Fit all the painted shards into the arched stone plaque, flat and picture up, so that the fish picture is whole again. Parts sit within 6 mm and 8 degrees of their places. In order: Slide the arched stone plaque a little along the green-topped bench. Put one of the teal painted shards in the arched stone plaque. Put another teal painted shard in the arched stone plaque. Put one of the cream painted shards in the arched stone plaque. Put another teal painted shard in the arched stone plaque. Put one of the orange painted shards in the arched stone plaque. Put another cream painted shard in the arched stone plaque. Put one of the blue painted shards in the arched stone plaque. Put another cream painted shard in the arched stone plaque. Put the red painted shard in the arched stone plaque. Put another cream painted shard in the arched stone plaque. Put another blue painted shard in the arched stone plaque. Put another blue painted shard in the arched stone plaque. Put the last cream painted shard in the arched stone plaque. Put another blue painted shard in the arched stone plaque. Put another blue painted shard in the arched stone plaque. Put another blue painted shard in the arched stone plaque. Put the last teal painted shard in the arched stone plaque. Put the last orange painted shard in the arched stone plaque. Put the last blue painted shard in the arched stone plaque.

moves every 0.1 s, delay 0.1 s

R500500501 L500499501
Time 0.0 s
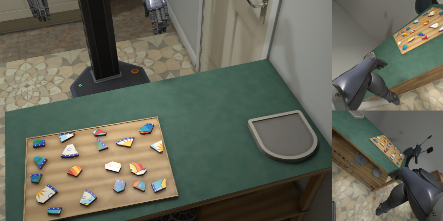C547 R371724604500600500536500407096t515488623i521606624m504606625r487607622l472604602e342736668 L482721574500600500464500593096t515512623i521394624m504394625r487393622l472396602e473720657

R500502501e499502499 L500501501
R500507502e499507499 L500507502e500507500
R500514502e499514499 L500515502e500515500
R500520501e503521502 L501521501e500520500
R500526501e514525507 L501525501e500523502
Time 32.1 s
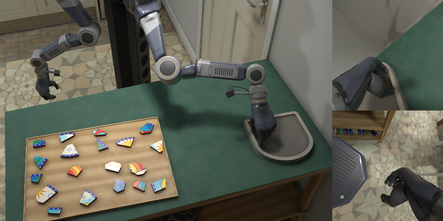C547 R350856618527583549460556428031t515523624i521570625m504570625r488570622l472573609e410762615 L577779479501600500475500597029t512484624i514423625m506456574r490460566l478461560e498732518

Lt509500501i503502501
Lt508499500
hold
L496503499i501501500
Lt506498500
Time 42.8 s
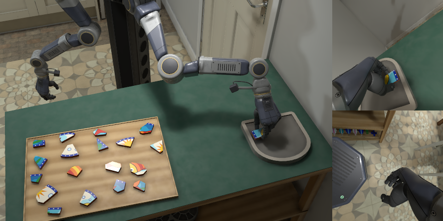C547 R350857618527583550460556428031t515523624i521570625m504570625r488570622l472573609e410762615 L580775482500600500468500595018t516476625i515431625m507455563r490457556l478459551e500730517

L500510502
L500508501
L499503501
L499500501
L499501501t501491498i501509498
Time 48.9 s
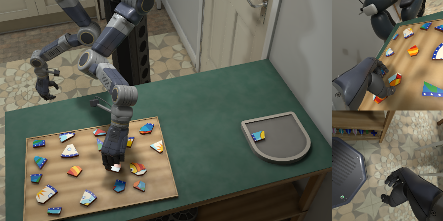C547 R350857618527583550460556428031t515523624i521570625m504570625r488570622l472573609e410762615 L450773450500600500533500594030t515484624i515422625m506456574r490460566l478461560e427742539

L500508502
L501510501
L500513501
L500514501
L500510501
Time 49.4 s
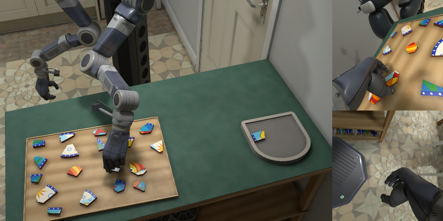C547 R350857618527583550460556428031t515523624i521570625m504570625r488570622l472573609e410762615 L450779451500600500534500594030t515484624i515422625m506456574r490460566l478461560e428744540

L500505501t500495500i500504500
L501503501t500488500i500512500
Lt500495500i500504500l500500499
L500500501i500502500l501500500
Lt500499499i500503499
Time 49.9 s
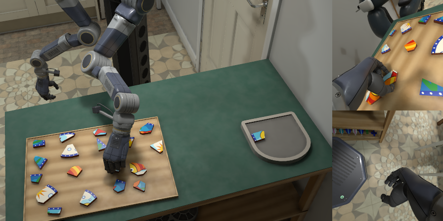C547 R350857618527583550460556428031t515523624i521570625m504570625r488570622l472573609e410762615 L450782451500600500534500594020t515477625i515429626m507456574r490460566l478461559e429746541

Lt501494499i501508499m500500499r500499499l500499499
Lt501489498i501512498m500500497r500500497l500500497
Lt501488498i501512498l501500497
Lm500500497r500500497l501499497
L501499501m500500497r500500497l501499497
L501495501i502512497m500500497r500500497
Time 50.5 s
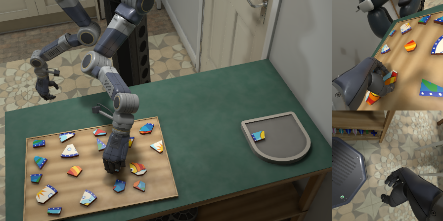C547 R350857618527583550460556428031t515523624i521570625m504570625r488570622l472573609e410762615 L450782451500600500534500594017t515476624i515431625m507456570r490460562l479460556e429746542

L501490501m500500497r500500497l500500498
L500485501
L501482501m500500497r500499497l500500498
L507482502500498500500e496491493
L516484504500496500500m500500497l500499498
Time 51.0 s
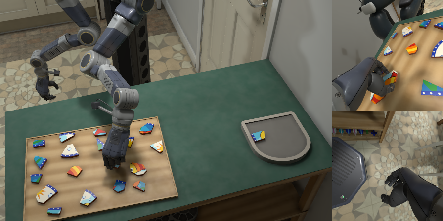C547 R350857618527583550460556428031t515523624i521570625m504570625r488570622l472573609e410762615 L450775451500600500533500594018t515476624i515431625m507456566r490460558l479460553e428744540

L531489507500493500500m500499498r499499499
L545493510500490500500
L556497512500487500500
L561498513500486500500m500499499r500499499l500499499e515500486
L563499513500486500500e517498483
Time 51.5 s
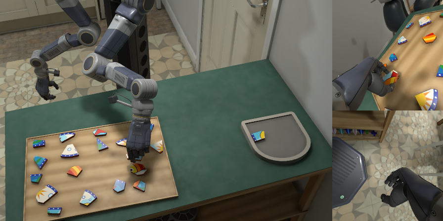C547 R350857618527583550460556428031t515523624i521570625m504570625r488570622l472573609e410762615 L472771455500600500516500599018t515476624i515431625m507455563r490458557l478459551e431743536

L562499513500485500500e520498482
L562499514500485500500e522498482
L562499514500486499500e525497481
L563500514500486499500e528495481
L563500514500485500500e530494481
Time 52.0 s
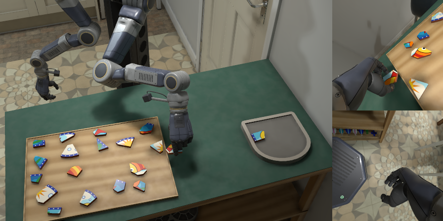C547 R350857618527583550460556428031t515523624i521570625m504570625r488570622l472573609e410762615 L507771462500600500489500599018t515476624i515431625m507454563r490458556l478458551e442742526

L562499514500485500500e532493482
L562499513500485499500e534492483
L562498513500486499500e536491485
L562498514500486499500e539490487
L562499514500485500500e540489490
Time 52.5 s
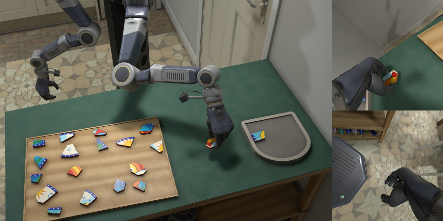C547 R350857618527583550460556428031t515523624i521570625m504570625r488570622l472573609e410762615 L541771469500600500462500593018t515476624i515431625m507454563r490458556l478458550e461738516

L562499514500485499500e541488492
L562499514500485499500e542487495
L562499513500486499500e544486499
L562499513499486499500e546486503
L561500513499485499500e546486506
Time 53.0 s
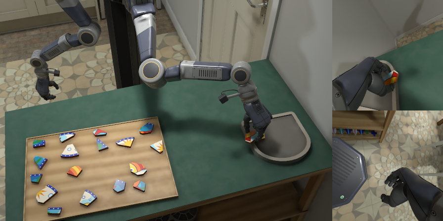C547 R350856618527583550460556428031t515523624i521570625m504570625r488570622l472573609e410762615 L575772476499600501439499579018t515476624i515432625m507454563r490458556l478458550e485730512

L558502513500486499500e545486510
L552502511500488499500
L538501508499491499500
L523501505499494499500
L510500502500497499500
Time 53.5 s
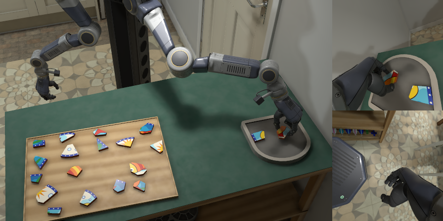C547 R350856618527583550460556428031t515523624i521570625m504570625r488570622l472573609e410762615 L602773482499600500423499564018t515476624i515432625m507454563r490458556l478458550e508723518

L503499501
hold
hold
hold
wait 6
L499500502499498500500
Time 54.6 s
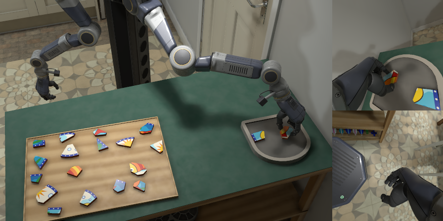C547 R350857618527583550460556428031t515523624i521570625m504570625r488570622l472573609e410762615 L604773482500600501422500563018t515477624i515432625m507454563r490458556l478458550e511722520

L499501502499496500500
L499502502499496500500
L499503502499497500500
L500504502500498500500
L500504501
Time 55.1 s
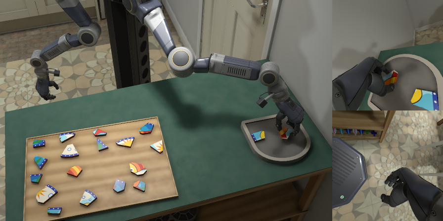C547 R350857618527583550460556428031t515523624i521570625m504570625r488570622l472573609e410762615 L604775482500600499419500558018t515477624i515432625m507454563r490458556l478458550e509724519

L500507502
L499509502
L499507501
L500503501
L500501501
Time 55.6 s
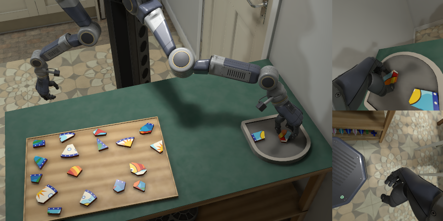C547 R350856618527583550460556428031t515523624i521570625m504570625r488570622l472573609e410762615 L604779482500600500418500558018t515477624i515432625m507454563r490458556l478458550e510725520

Lt501491498i501508498r500499500
L499500501t500497500i500503500
Lt500501500i500499500r500501500
Lt500502500i500498500r500501500
Lt500503500i500497500
Lt500504500i500496500
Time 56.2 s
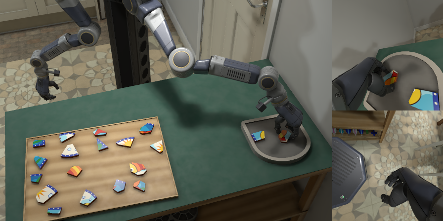C547 R350857618527583550460556428031t515523624i521570625m504570625r488570622l472573609e410762615 L604780482500600500418500558022t515479624i515429625m507454563r490458556l478458550e510725520

hold
Lt500502500i500497500
Li500498500
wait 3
L500495502
L500491502
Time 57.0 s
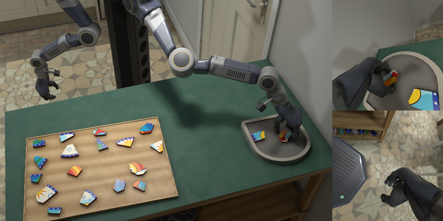C547 R350857618527583550460556428031t515523624i521570625m504570625r488570622l472573609e410762615 L604780482500600500418500558027t515482624i515425625m507454563r490458556l478458550e510725520

L499487501m500501504r500501502l500500502
L498485500t500504500i500496500m500501506r500501506l500501503
L493485498500502500500t500509500i500490500m500500506r500501505l501502506
L485487496500504500500m500500506l500501503
L470491491500507500500m500501505r500500502l501502503e476502487
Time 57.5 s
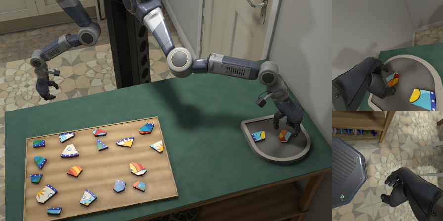C547 R350856618527583550460556428031t515523624i521570625m504570625r488570622l472573609e410762615 L602773481500600500419500559036t515488625i515418625m507455569r490459561l478460555e508724519

L457494486500511500500m500501504r500500502l501501503
L447497482500513501500r500500502l501501503
L442498481500514501500r500500502
L441499481500515500500r500500502l500500502
L441500480500516500500r500500502e459510497
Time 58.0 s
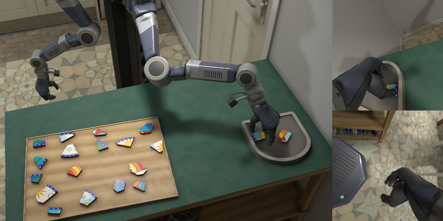C547 R350857618527583550460556428031t515523624i521570625m504570625r488570622l472573609e410762615 L576771472500600500435500576040t515491624i515415625m507456574r490460564l479461559e490728513

L440500479500516501500e461508499
L440499479500515501500e463507501
L440499480500515501500e464508504
L440499480500515500500e466507506
L440499480500515500500e468506508
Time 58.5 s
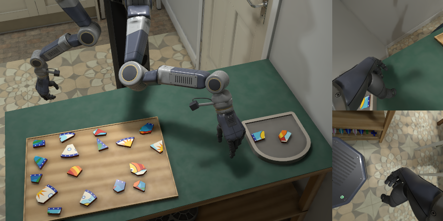C547 R350857618527583550460556428031t515523624i521570625m504570625r488570622l472573609e410762615 L543771460500600500459500591040t515491624i515415625m507456574r490460566l479461560e468734513

L441499480500515501500e470504508
L441499480500515501500e473503508
L441499480500515500500e474503509
L440499479500516500500e476501509
L440499479500516501500e479500508
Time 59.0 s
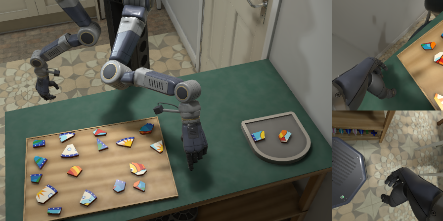C547 R350857618527583550460556428031t515523624i521570625m504570625r488570622l472573609e410762615 L511771448500600500487500599040t515491624i515415625m507456574r490460566l479461560e451737518

L440499479500515501500e481498507
L440499480500515500500e482497506
L441499480500515500500e484496505
L441499480500515500500e487494503
L441498479499515501500e489492501
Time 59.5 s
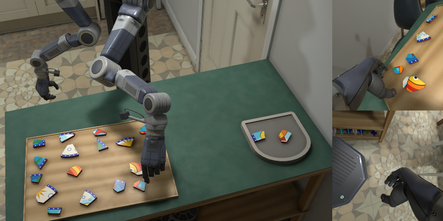C547 R350857618527583550460556428031t515523624i521570625m504570625r488570622l472573609e410762615 L478771437500600501516499599040t515491624i515415625m507456574r490460566l479461560e441735521

L440499479499515501500e491490498
L441500480500515500500
L441501480500515500500
L444502481499514500500
L450502483499513501500
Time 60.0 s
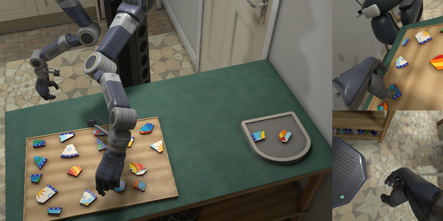C547 R350857618527583550460556428031t515523624i521570625m504570625r488570622l472573609e410762615 L446772425500600501543499590040t515491624i515415625m507456574r490460566l479461560e437730520

L464502488499509501500
L478501492499506501500
L490500497
L496499499
L499500501500500500500
